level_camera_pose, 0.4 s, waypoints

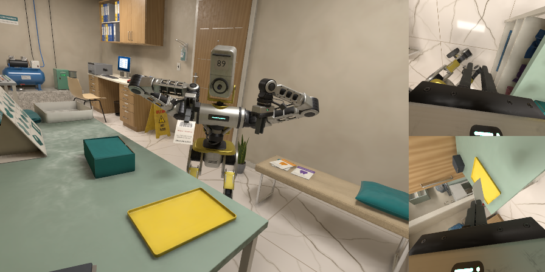R -50 245 920, -5 50 -86, 3 87 50, 0. L 286 283 1006, 0 100 -1, -75 -1 -67, 20. Base. Camera 476, 3 31 95, 100 -10 0
R487561480495550414503587550000 L571571502500600499425499433020 B500500500

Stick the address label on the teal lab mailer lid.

R488561480495550414503587550000 B504500484
